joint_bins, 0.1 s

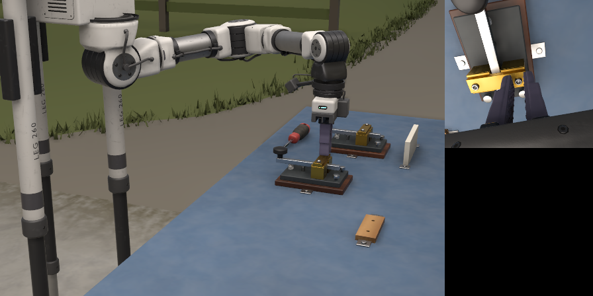R joints -69 94 85 106 85 94 133, 708 139 923, 0 1 -100, -18 98 1, 14. Torso joints 611. Base. Camera 1183 -1183 1375, -46 83 -31, 87 49 0

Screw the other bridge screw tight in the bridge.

128 130 130 128 127 126 81 31 128 128 128 128
